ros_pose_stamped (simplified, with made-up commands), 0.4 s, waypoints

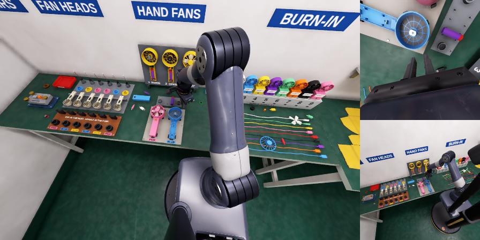R 492 195 83, 0 0 -100, 80 60 0, 21. Base. Camera 7 162 743, 49 6 -87, 11 -99 0
pose: {position: {x: 0.4922, y: 0.1954, z: 0.0832}, orientation: {x: -0.449, y: -0.894, z: 0.000, w: 0.003}}
gripper: {position: 0.0212}
base: {forward: 0.0000, left: 0.0000, turn_left: 0.000}

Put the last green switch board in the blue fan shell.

pose: {position: {x: 0.5154, y: 0.1659, z: 0.0830}, orientation: {x: -0.664, y: -0.748, z: 0.001, w: -0.003}}
base: {forward: 0.0001, left: 0.0000, turn_left: 0.000}
